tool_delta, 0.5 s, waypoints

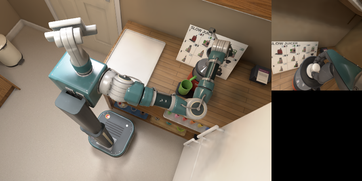R 473 943 632, -10 98 20, 92 1 39, 23, tips 15 25 124, 24 63 125, 6 64 124, -10 43 56, -22 41 51. Base. Camera 2151, 0 92 39, 100 0 0

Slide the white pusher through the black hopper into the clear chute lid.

R500499502500500500511t500494500i500509500m500507500r500499501l501500501 B500500500
